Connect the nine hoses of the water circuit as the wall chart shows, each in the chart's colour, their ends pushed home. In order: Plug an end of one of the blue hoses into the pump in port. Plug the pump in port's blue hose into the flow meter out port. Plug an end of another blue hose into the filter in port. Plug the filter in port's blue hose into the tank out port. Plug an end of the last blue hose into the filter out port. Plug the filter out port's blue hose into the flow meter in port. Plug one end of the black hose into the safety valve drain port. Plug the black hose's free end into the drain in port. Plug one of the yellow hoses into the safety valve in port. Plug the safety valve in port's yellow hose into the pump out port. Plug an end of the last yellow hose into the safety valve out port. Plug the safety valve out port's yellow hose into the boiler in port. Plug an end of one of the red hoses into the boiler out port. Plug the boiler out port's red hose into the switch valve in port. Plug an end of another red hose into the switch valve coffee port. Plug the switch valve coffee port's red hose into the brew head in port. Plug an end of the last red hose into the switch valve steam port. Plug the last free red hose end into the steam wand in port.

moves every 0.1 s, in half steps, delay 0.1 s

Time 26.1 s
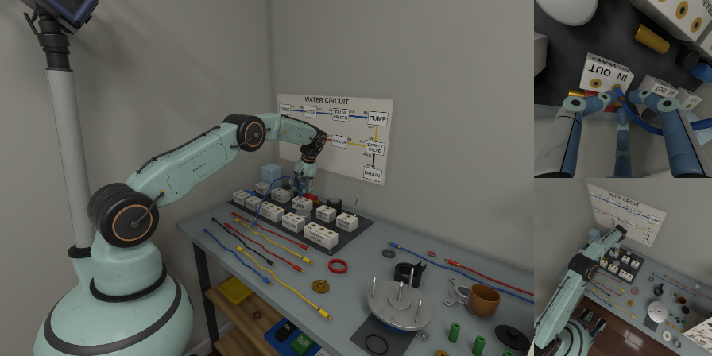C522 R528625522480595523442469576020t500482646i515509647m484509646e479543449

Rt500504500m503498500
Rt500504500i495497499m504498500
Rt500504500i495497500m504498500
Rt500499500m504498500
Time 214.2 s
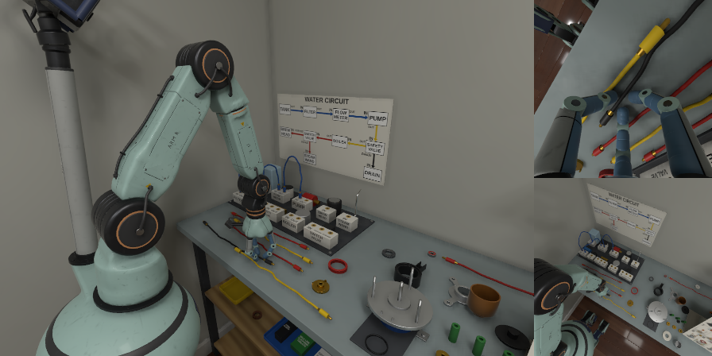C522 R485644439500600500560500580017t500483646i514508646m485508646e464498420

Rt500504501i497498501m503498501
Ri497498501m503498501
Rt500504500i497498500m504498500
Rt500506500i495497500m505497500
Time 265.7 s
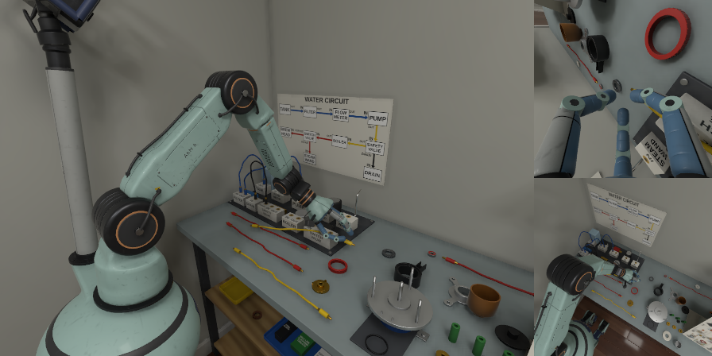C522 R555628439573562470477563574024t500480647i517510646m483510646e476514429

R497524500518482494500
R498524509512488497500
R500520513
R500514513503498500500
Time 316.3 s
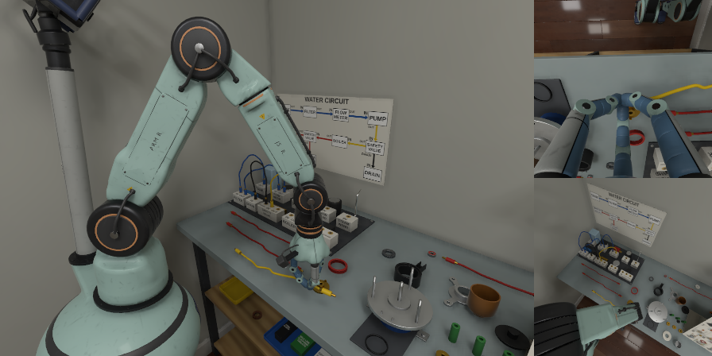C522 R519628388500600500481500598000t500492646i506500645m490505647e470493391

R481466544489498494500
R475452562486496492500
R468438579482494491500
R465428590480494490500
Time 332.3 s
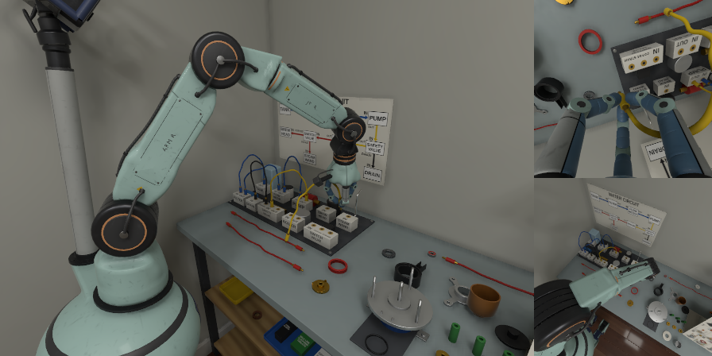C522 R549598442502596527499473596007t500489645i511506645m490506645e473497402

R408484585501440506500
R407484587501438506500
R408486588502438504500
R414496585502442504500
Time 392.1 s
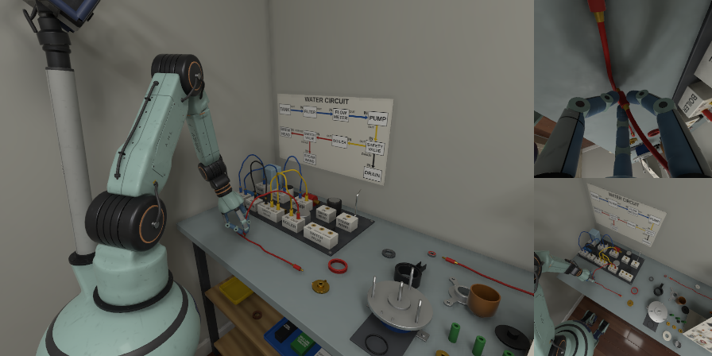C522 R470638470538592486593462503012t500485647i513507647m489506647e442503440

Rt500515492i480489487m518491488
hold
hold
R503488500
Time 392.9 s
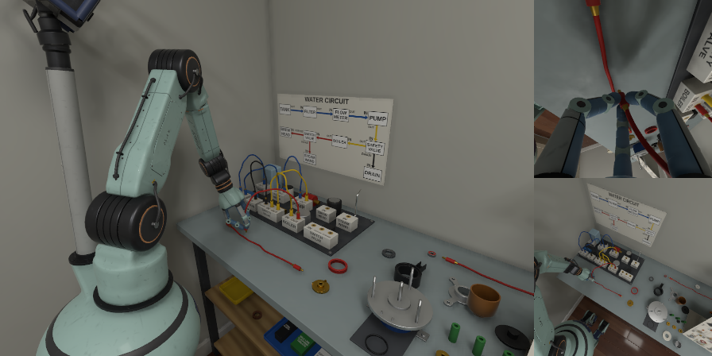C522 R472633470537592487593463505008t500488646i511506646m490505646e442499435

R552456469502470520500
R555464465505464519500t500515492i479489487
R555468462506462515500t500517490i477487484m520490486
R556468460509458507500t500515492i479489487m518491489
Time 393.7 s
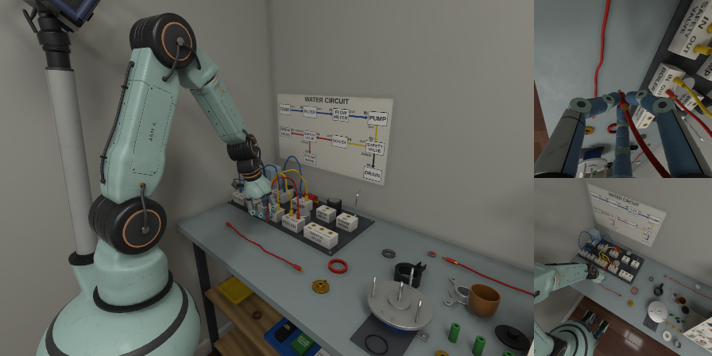C522 R494616457523597512583474550008t500488646i511506647m490505646e446486408

R553486488496454489500
R550496501492454497500t500516491i478488485m519490487
R550502511489454501500t500518489i476486482m522489484
R549506515492452504500t500517490i477487484m520490486
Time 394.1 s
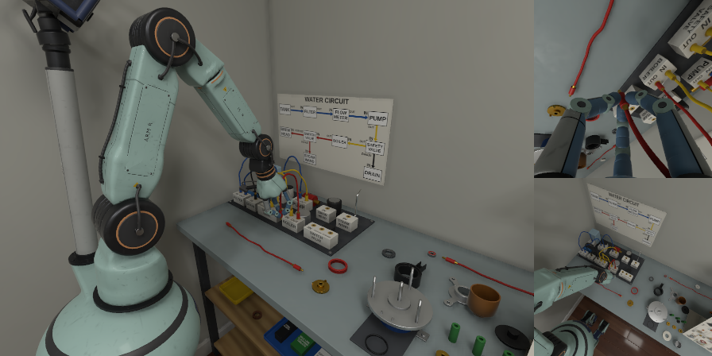C522 R506612454524595519561470574008t500488646i511506647m490505646e448486405

R548508517496452505500t500514492i480489487m518492489
R549508515502452504500m517492490
R549508515506452502500
R546508516509452502500
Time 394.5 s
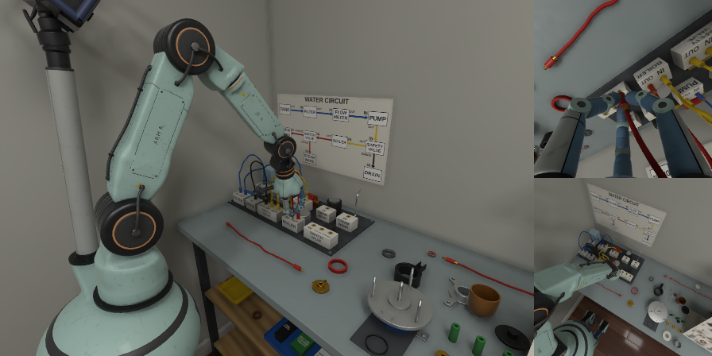C522 R516614457513597523532474591008t500488646i511506646m490505646e458490408

R546512516510452500500
R545516517508456499500
R542522520508460499500
R540526524506466499500
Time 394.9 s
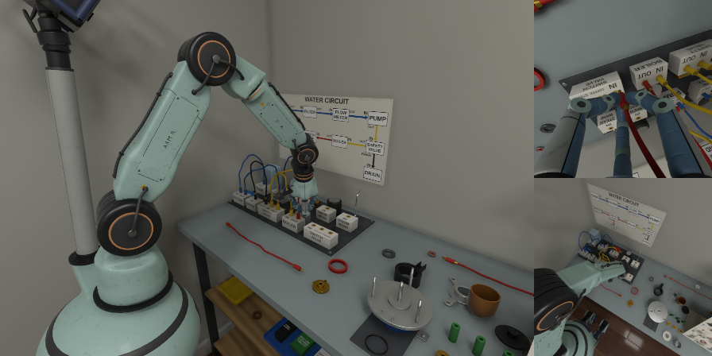C522 R526616461503595532500468595008t500488646i511506646m490505646e468497410

R534526521501472498500
R528520517501478498500
R517512511500486500500
R506506505500494500500
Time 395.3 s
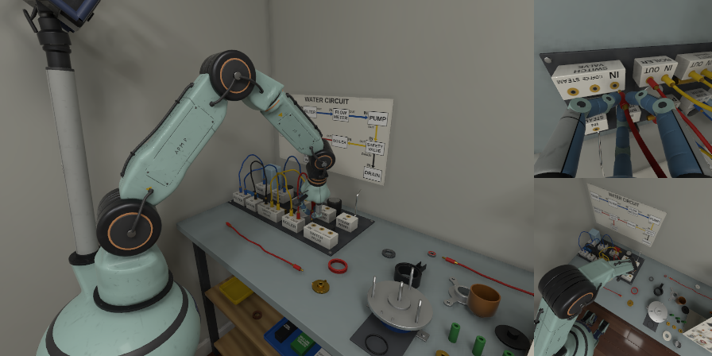C522 R533622466496594534479466592008t500488646i511506646m490505646e477505414

hold
R500500500
hold
R500502500
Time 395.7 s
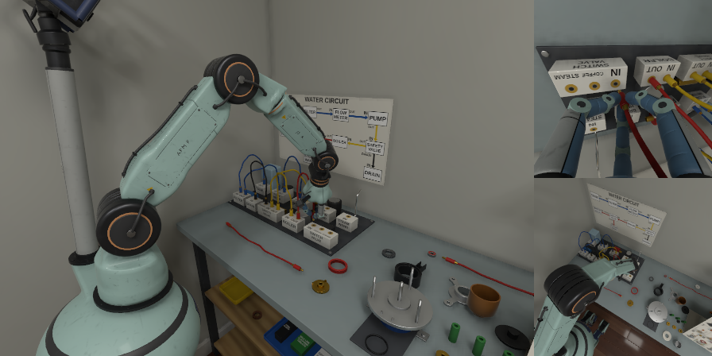C522 R534622466495594534476466591008t500488646i511506646m490505646e478506414

R501510498498498499500t501515491i479488486m519491488
R501518498
R501520498498498499500
R501516498498498499500
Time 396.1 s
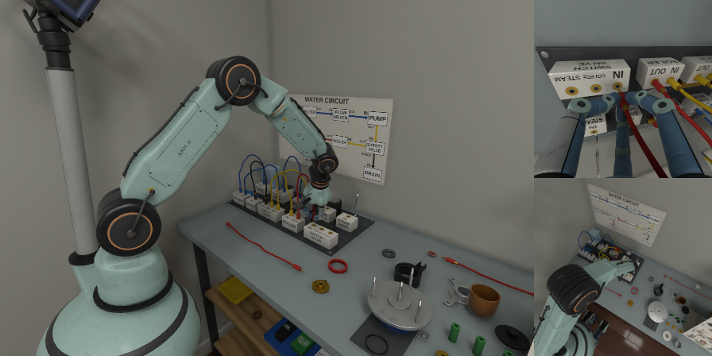C522 R534625466495594533475467591008t500488646i511506646m490505646e479507415

hold
R500502500
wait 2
R499502502
R499506502500498500500
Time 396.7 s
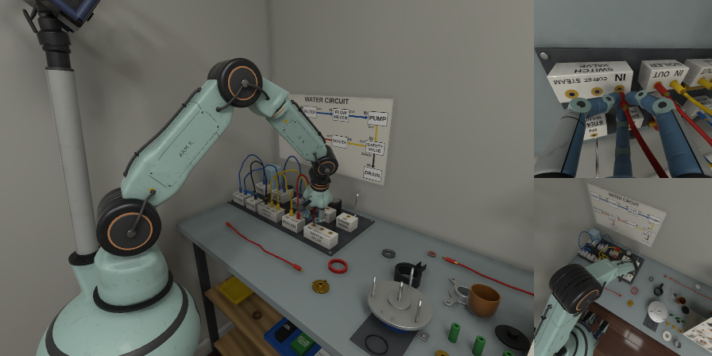C522 R535627466496594533474467591008t500488646i511506646m490505646e480508415

R500508503
R502506504
R500506503
R502508501
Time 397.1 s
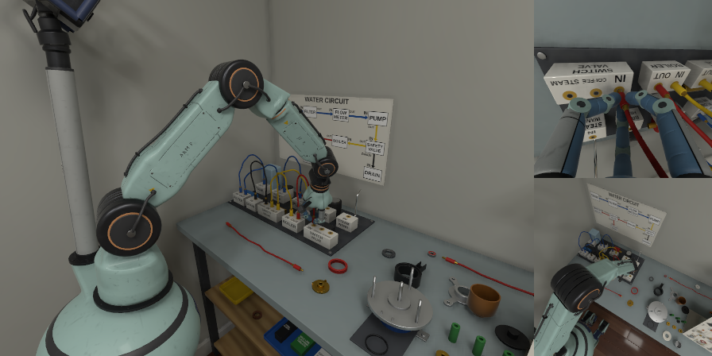C522 R534628466495594533474467591008t500488646i511506646m490505646e481509416

R502508501t501517490i476487483m521490486
R502508501t501519488i474485480m524489483
Rt501521487i471483478m526487481
Rt501521487m526487480
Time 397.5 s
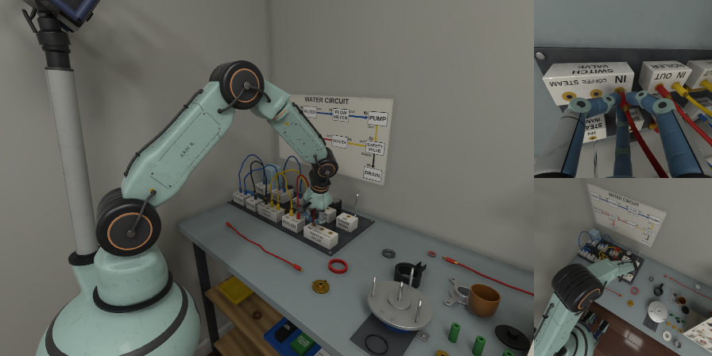C522 R535629466495594533474467591007t500489645i511507646m490505646e481509416

Rt501520487i472483478
Rt501520487
hold
R500510500
R500516500t501520488
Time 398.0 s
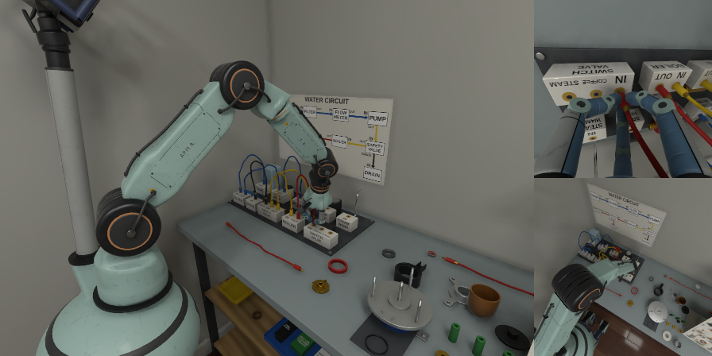C522 R535629466495594533474467591007t500489645i511507646m491505646e481509416

R500518503
R500520503
R500520503
Rm526485480
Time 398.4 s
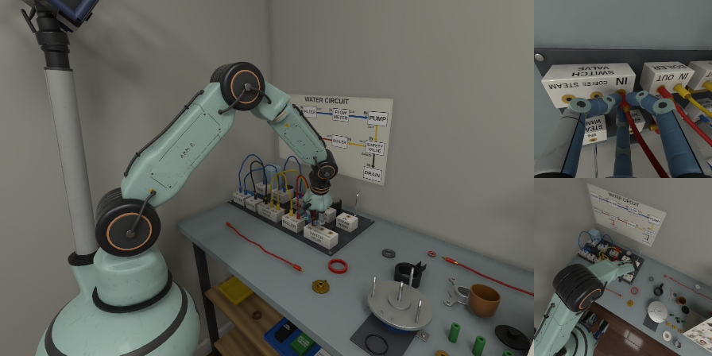C522 R535630466496594533474467591007t500490645i510507646m491506645e482510416

hold
hold
R499506502
R497496500t500515492i478487485m520488486
R500496500t500506497i492495496m508496496
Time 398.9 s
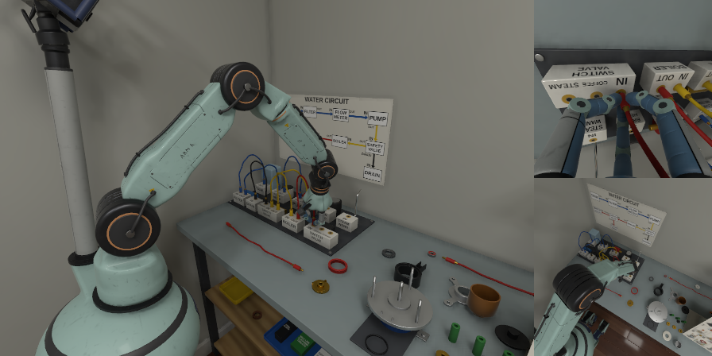C522 R535630466495594533474467591007t500489645i510507646m490505645e481510416

R500498500t500500499i500501500m500501500
Rt500498499i502502500m498502500
Rt500498499i502502499m498502499
hold
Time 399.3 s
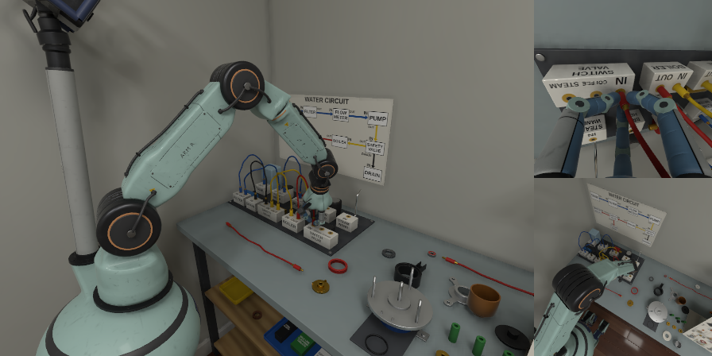C522 R534629466495594533474467591011t500487645i512507647m489506646e481509416

Rt500499500m499501500
hold
Ri502501501m498501501
R499494502t500498501m498501501
R499488502m497502501
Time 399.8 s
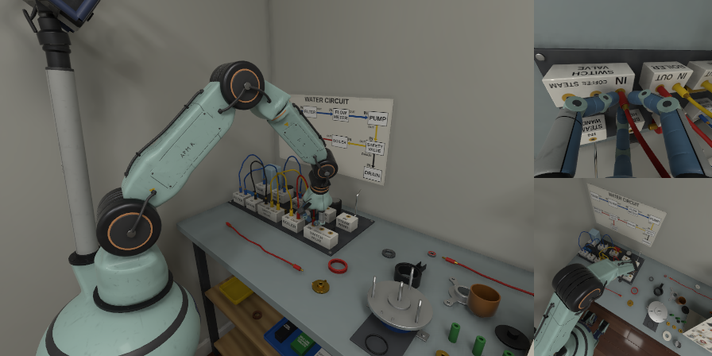C522 R534629466495594533474467591015t500485645i514509646m487508646e481509416

R499480502t500497501
R500476500i501500500
R500484500
hold
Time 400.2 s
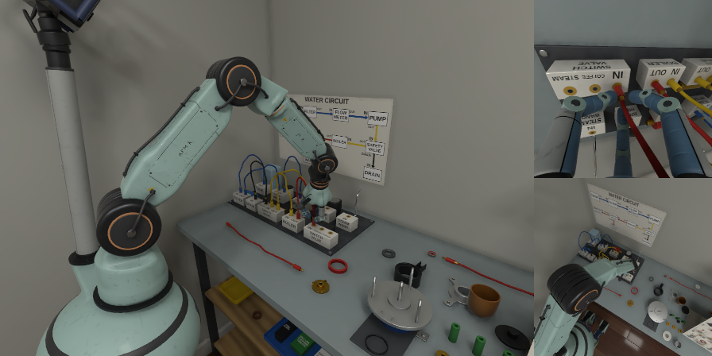C522 R534625466496594533474467591020t500482646i515509647m484509647e479507415

R500500500
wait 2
R500502497
R499504494t500504501i496497500m504497500
R499504494
Rt500504500i496497500m504497500
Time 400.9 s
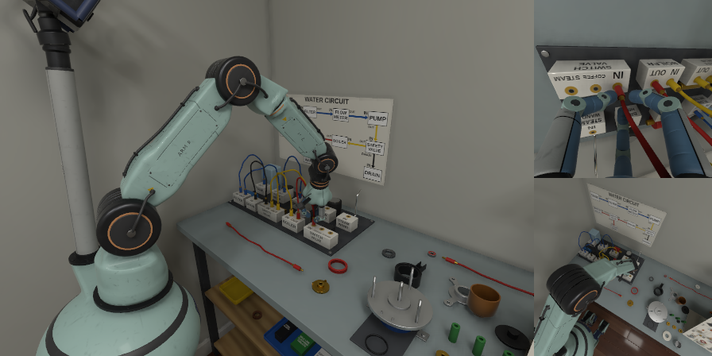C522 R534625466495594533474467591019t500483646i515509647m485509647e479507415

Rt500506500i495497500m505497500
Rt500506500i495497500m505498500
Rt500505500i495497500m505498500
Rt500500499m505497500
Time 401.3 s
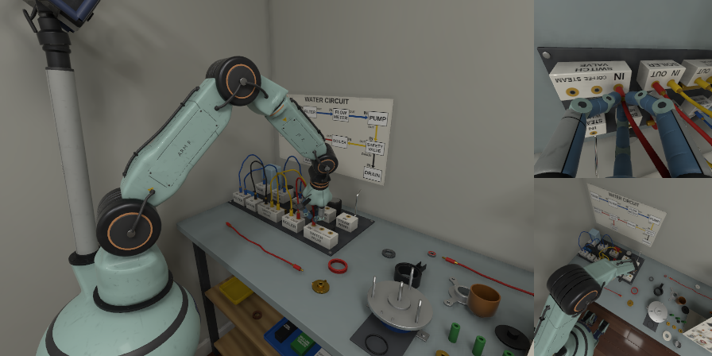C522 R534625465495594533474467591007t500489647i510506647m490506647e479507415

Rt500506497i493496496m507496496
Rt500509496i490495494m509495494
R502506501i489495494m510495494
R503510502t500509496i488494493m511494493
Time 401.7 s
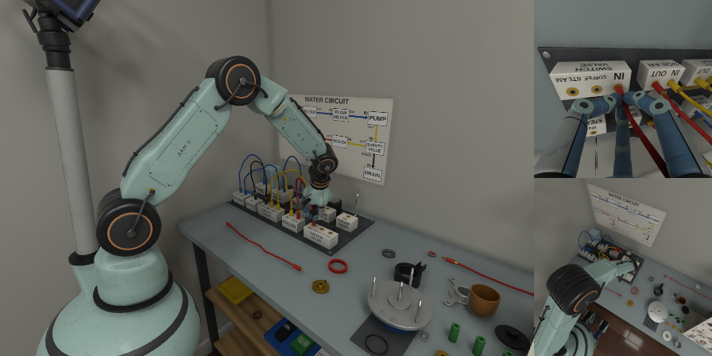C522 R534625465495594533474467591004t500491646i509504647m491505647e479507415

R503516502t500509496i487493493m512493493
R502524501i486492492m513492492
R499530502t500510495i485491491m514491491
R499532504i484491490m515490491
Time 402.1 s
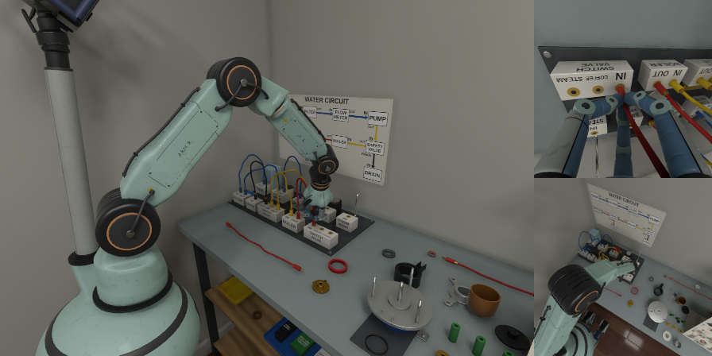C522 R535626465496594533474467591003t500493646i509505647m491506647e480508415

Rt500510494i483490489m516489490
Rt500511494i482489488m517488489
Rt500508496i484490491m514489491
R499526504t500503499i490493495m508492495
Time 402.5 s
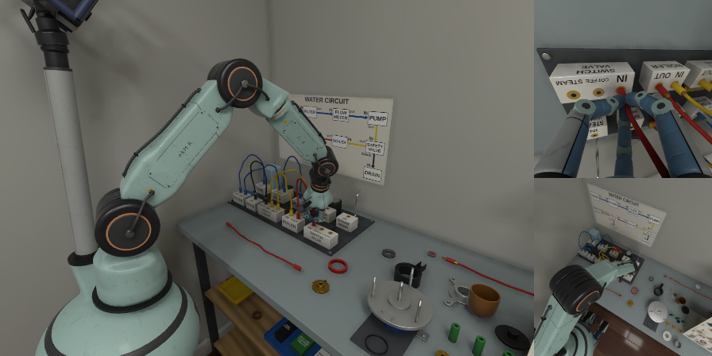C522 R535627465496594533474467591003t500495644i510507647m492508646e481508415

hold
R499532504
R501536506
R499536507
R499532507
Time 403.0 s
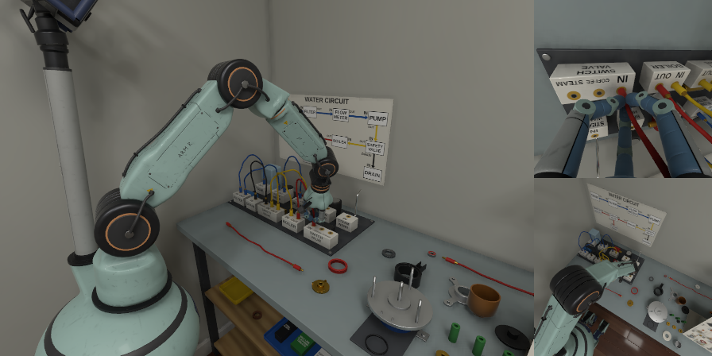C522 R535627465496594533474467590003t500495644i509507646m492509646e481509415

R499514507
R498496506t500502500i491493496m508492496
R499494504t500498501i495496498m504494498
Rt500492501i502501499m497500499
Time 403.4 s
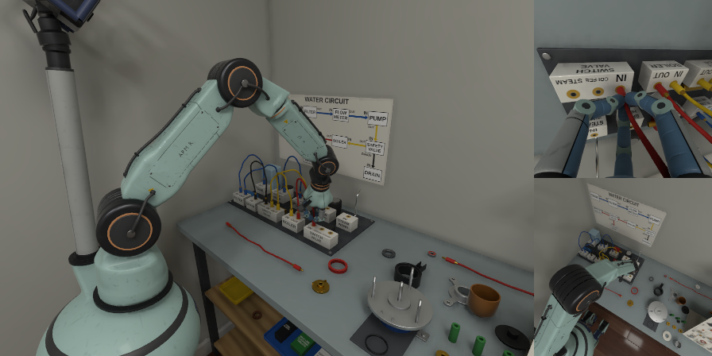C522 R535626465495594533474467591003t500494645i510506647m491507647e480508415

R500498503t500487501i507504499m492503500
Rt500487501i507505499m491504500
hold
Rt500497500m497502500
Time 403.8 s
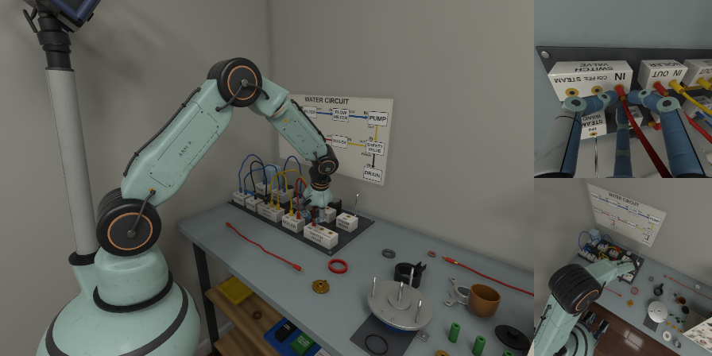C522 R535626466495594533474467591020t500481646i515509646m485509646e480508415

hold
R501500496
R503494477
R504488452
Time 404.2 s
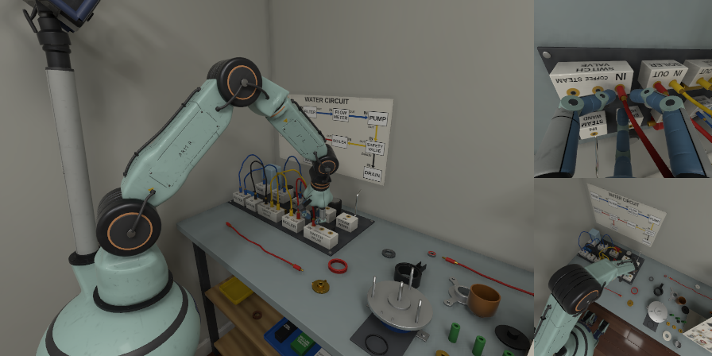C522 R535626465495594533474467591024t500480646i517510646m483510646e480508415

R500488442
R495492438
R492496435
R493496441
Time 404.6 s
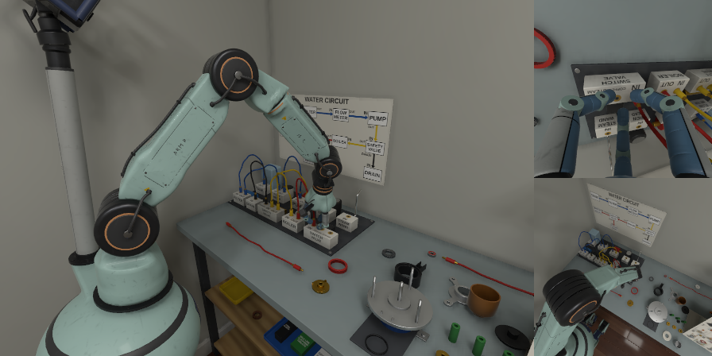C522 R534623452496594533474467591024t500480646i518510646m483510646e479504409

R494498465
R497500488
hold
hold
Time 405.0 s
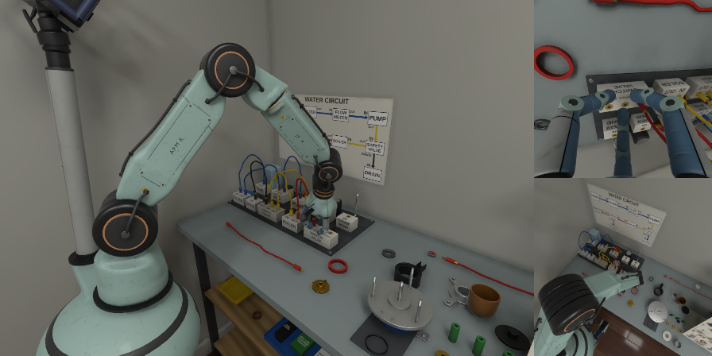C522 R534623445496594533474467591024t500480646i518510646m483510646e478502406

R503488487497504500500
R502472471494510498500
R493456457488516496500t500504498i494497497m506496497
R478450453482518496500t500502500i498499500m501499500
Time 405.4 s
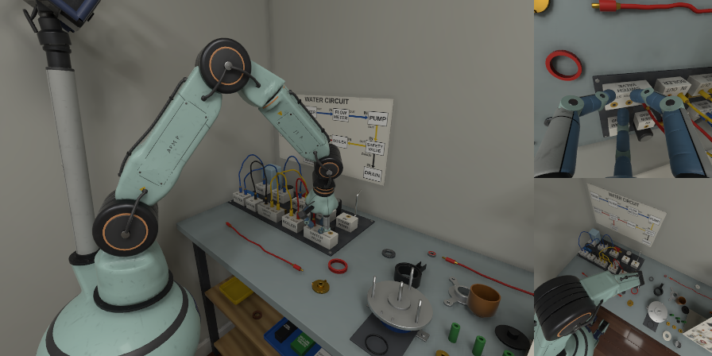C522 R534619441498595530478470593024t500480646i517510646m483510646e476499404

R447458477480512500500t500506498i492496497m508495497
R418474504479506504500t500511495i486492492m514492492
R395484524479498504500t500498501i502501501m498501501
R382490535478492503500t500496502
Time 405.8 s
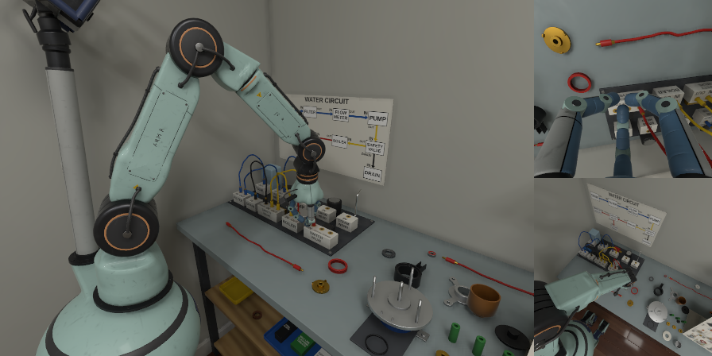C522 R521611438500599516485484598003t500488643i507504641m493504642e463491402

R380494536480488500500t500493504
R393496533483486499500
R418496527488488499500
R448498518493490499500
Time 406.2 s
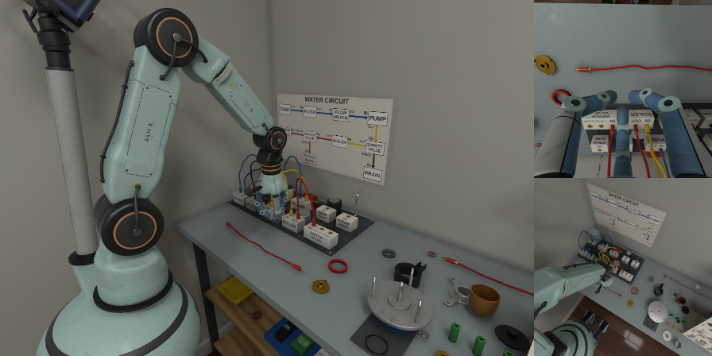C522 R496610445500600502477498597020t500482647i516509646m485508646e449486404

R474498508
hold
hold
hold
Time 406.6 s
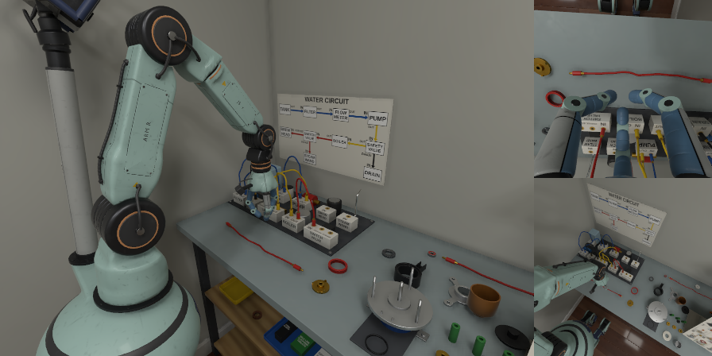C522 R491609446500600500474500596021t500481647i516509646m484509646e446485404

B500498500
B500492500
B500484499
B500476499
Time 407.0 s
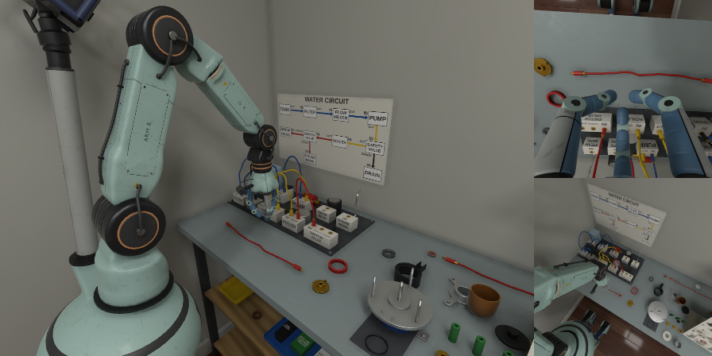C522 R493609445500600500474500596021t500481647i516509646m484509646e447485403

B500471499
B500470499
B500472498
B500476499
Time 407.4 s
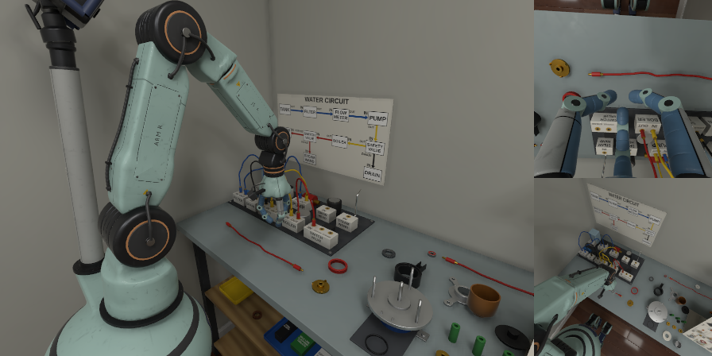C522 R502609435500600500474500597021t500481647i516509646m484509646e455485394

B500482499
B500491500
hold
hold
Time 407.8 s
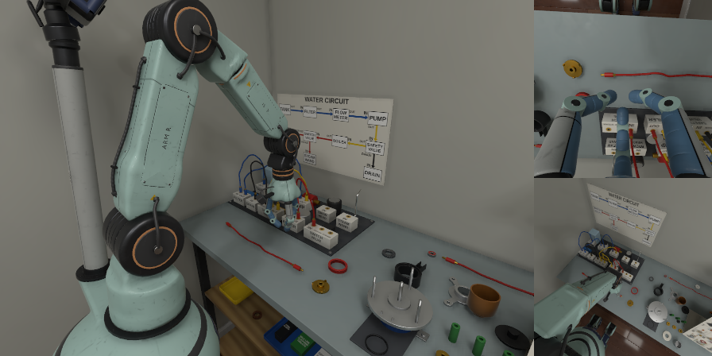C522 R506609430500600500474500597021t500481647i516509646m484509646e461485388

hold
hold
hold
hold
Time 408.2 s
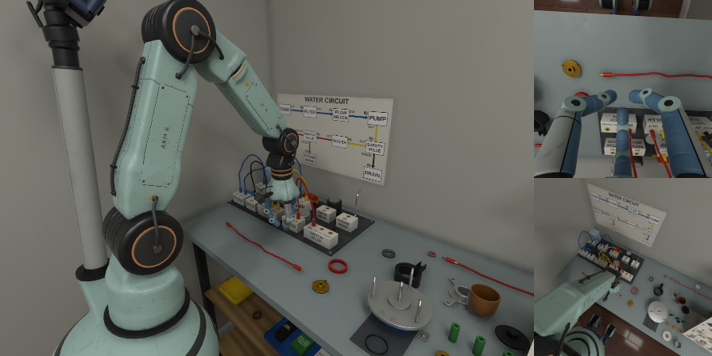C522 R506609431500600500474500597021t500481647i516509646m484509646e460485389

R500502500
R502516501
R502536504
R504562508
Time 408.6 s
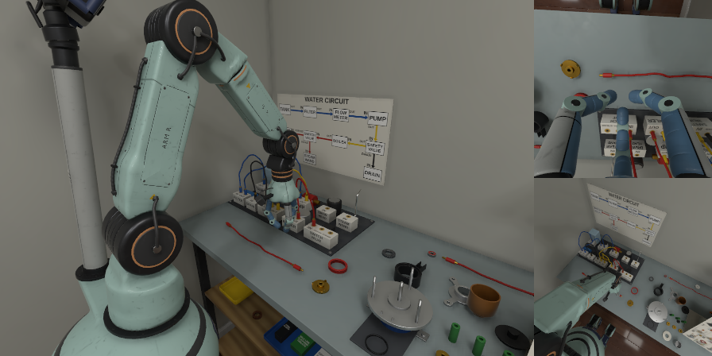C522 R506612431500600500474500597021t500481647i516509646m484509646e461485389

R505578509
R504570508500498500500
R502548504
R500522503
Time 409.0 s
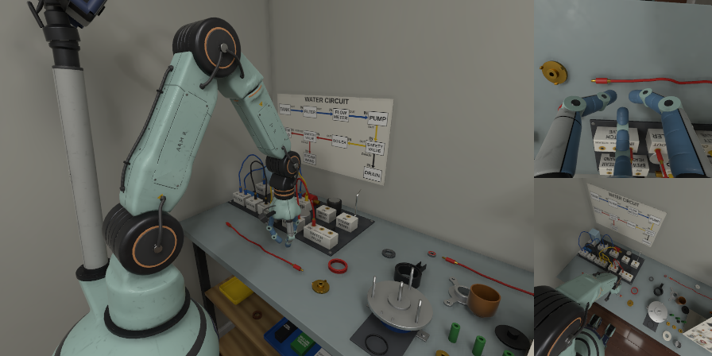C522 R507626433500600499473500596021t500481647i516509646m484509646e470491398

R500506500
hold
hold
R497514498
R495530496501498498500
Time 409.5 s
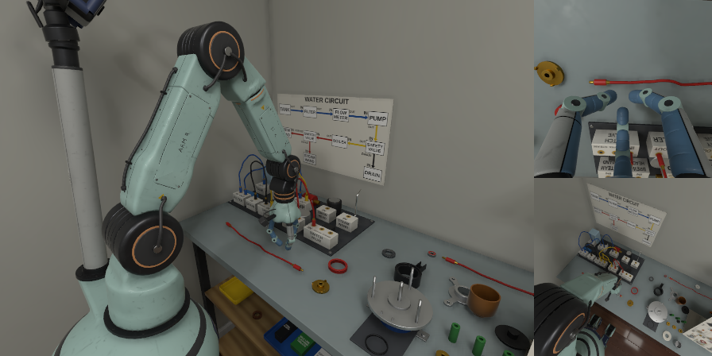C522 R507628433500600500473500596021t500481647i516509646m484509646e472493399

R494546495501496498500
R492554497500496500500
R494550498
R498540499
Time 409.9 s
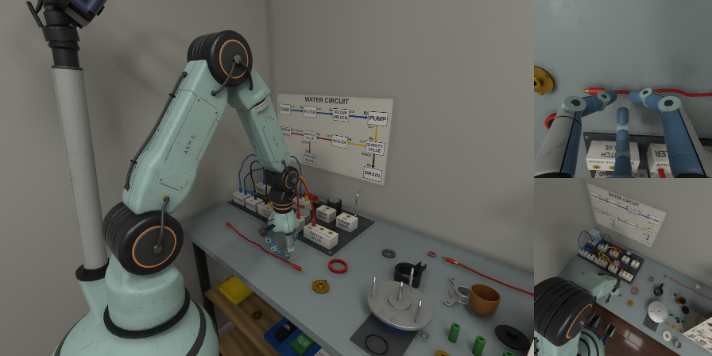C522 R506637432500600500471500596021t500481647i516509646m484509646e476497404

R500528500
R500518500
R500510500
hold
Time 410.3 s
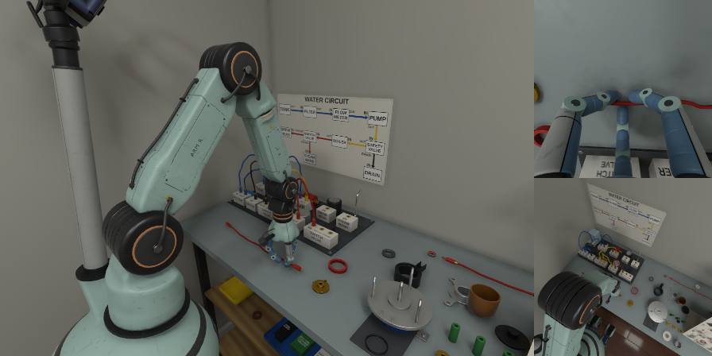C522 R505644432500600500471500596020t500482646i516509646m484509646e480501407

Ri500500501
hold
Rt500504501i497498501m503498501
Rt500504500
Rt500505500i496498500m504498500
Rt500506500i495498500m505498500
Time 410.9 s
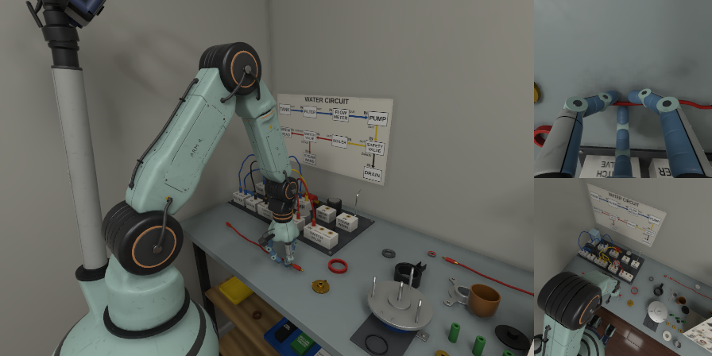C522 R505644432500600500471500596016t500484647i514508647m486508647e480501407

Ri496498500m505498500
Rt500505500i496498500m504498500
Rt500506500i496497500m505497500
Rt500506499i495497499m505496499
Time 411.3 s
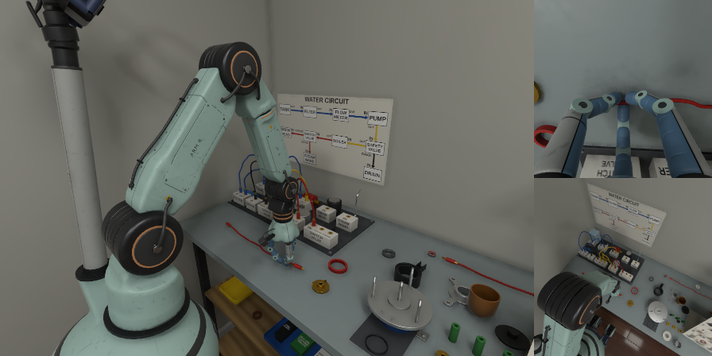C522 R506643431501600500471500596009t500488647i511506647m489507647e480501407

Rt500505499i494497499m506496499
Rt500502499i493496499m502498499
Rt500507497i493496496m507495496
Rt500516492i483491489m518490489
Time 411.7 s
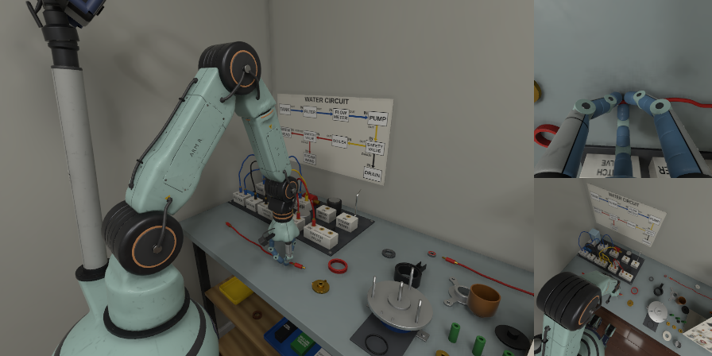C522 R506643432501600500471500596007t500489648i510505648m490506648e479501407

Rt500523486i475486480m527485480
Rt500524485i473485478m529483478
R497504498i475488480
R497488498i476489481
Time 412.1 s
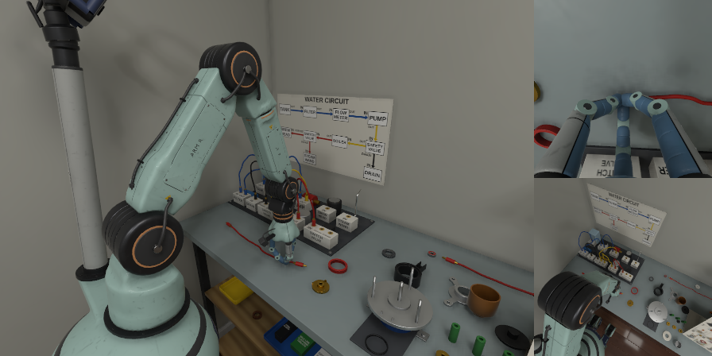C522 R506644432501600500471500596000t500493647i506501645m491506647e480501407

R498466499
R500446500
R500438500
R500446500
